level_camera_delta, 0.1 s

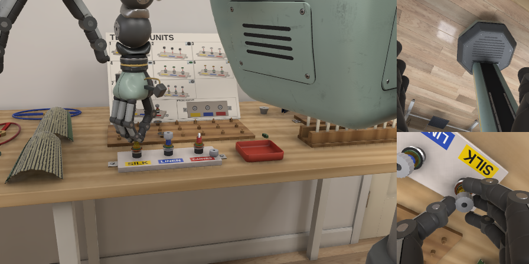R -136 284 774, 0 100 -1, -62 -1 -78, 16, tips 0 -16 144, 23 9 144, 0 18 147, -23 8 144. L -208 74 515, 0 100 0, 81 0 59, 126, tips 0 76 145, 23 -74 147, 0 -74 147, -23 -74 147. Base. Camera 356, 1 34 94, 100 -2 0

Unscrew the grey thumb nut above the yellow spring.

R499500499500441500485t500513495i500499500m500488496r500500500 L500500500500500500500 B500500500
